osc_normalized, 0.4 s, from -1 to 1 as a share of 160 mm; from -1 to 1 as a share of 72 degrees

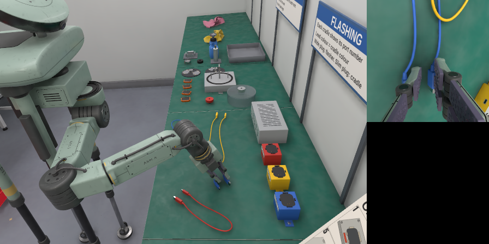R 692 -173 828, 38 19 -90, 81 41 43, 18. Base. Camera 653 -841 1525, -8 82 -57, 99 4 -9

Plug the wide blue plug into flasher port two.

[0.094, 0.041, -0.024, -0.041, 0.071, 0.043, 0.71, 0.000, 0.000, 0.000]
